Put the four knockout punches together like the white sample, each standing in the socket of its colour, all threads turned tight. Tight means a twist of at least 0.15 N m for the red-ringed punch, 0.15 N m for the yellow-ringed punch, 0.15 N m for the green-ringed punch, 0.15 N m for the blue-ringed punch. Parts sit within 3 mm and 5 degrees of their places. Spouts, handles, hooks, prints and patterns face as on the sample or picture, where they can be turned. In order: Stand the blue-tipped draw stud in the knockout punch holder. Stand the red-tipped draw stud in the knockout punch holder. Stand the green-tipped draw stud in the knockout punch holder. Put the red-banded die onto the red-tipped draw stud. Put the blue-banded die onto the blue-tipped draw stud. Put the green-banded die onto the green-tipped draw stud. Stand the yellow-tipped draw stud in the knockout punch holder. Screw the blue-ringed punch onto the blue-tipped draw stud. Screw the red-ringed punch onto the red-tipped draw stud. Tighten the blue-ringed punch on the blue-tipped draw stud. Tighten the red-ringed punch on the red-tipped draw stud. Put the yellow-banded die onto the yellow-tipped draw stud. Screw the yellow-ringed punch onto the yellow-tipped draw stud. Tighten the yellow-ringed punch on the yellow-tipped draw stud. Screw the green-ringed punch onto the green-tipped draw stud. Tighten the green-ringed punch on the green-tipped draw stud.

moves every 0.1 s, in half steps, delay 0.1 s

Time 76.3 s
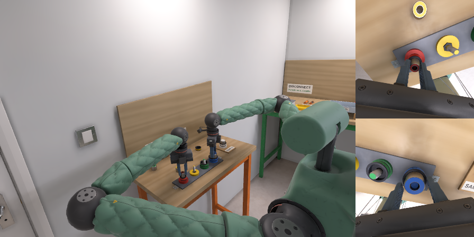C520 R540658515500600500528500596053e659601557 L493658471500600500600500506021e427607364

R500498497
R501498498500500500500
L500498497
R500496497502500501460 L500498497500500500510
R500496497502500501460
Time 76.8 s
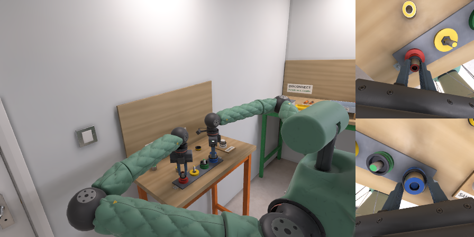C520 R540658515500600500514500599053e659601557 L493658471500600500600500494021e427608365

R500496497500500500460
R501498498500500500460
R501498498500500500490 L501498498
R501498498500500500490
R501498498500520500490 L501498498500480500500
R501498498500554500500 L501498498500448500500e502492504
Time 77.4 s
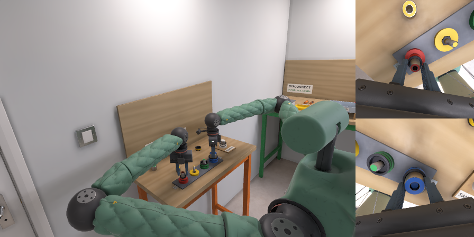C520 R540658515500600500514500599043e659601557 L493659471500600500600500494031e427608365

R501498498500580500500e488488496 L501496498500420500500
R501498498500598500500 L501496498500400500500
R501498498500606500500e491486496 L501498498500394500500e503486502
R501498498498610499500 L500498497500392500500
R501498498500612500500e491482496 L500496497502388501500e504482501
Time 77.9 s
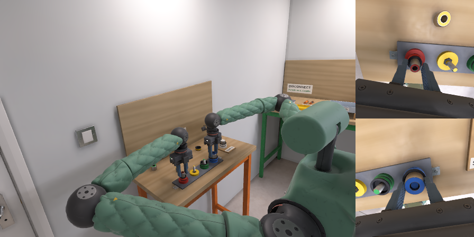C520 R540658515500600500578500562043e659598556 L493659471500600500576500564031e428603364

R501498498500612500500 L501496498502388501500
R501498498500610500500e491482496 L501496498500390500500e505482504
R501498498500610500500 L501498498500390500500
R501498498500612500500e491482496 L501496498500388500500e506482502
R501498498500610500500 L501496498500390500500
